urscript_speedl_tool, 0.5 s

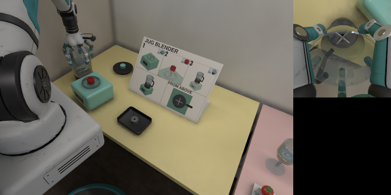R -347 571 879, 0 100 0, -86 0 -51, 110, tips 0 -64 147, 62 -21 146, 37 52 146, -36 49 147, -57 -20 147. Base. Camera 718, 2 70 71, 100 -3 0

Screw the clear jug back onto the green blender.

speedl(in_tool([0.001, 0.000, -0.024, 0.00, 0.00, 0.00]), a=5)
rq_move(102)
set_thumb([0.000, 0.000, 0.000])
set_index([0.000, 0.000, 0.000])
set_middle([0.000, 0.000, 0.000])
set_ring([0.000, 0.000, 0.000])
set_little([0.000, 0.003, 0.002])
set_base([0.000, 0.000, 0.000])
